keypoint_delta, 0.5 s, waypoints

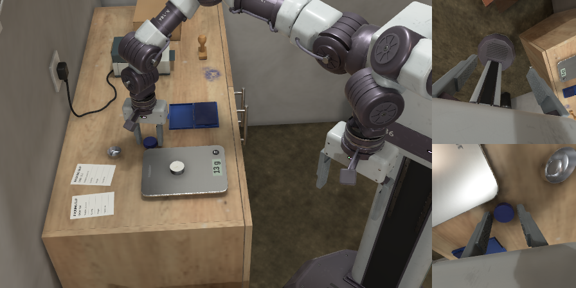R -198 963 1020, 1 100 0, -99 1 13, 50. L 232 705 599, 0 100 0, -75 0 66, 104. Camera 971, -1 69 72, 100 1 0

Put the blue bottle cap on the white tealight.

R500497500487499503514499499 L500500500500500500500500500
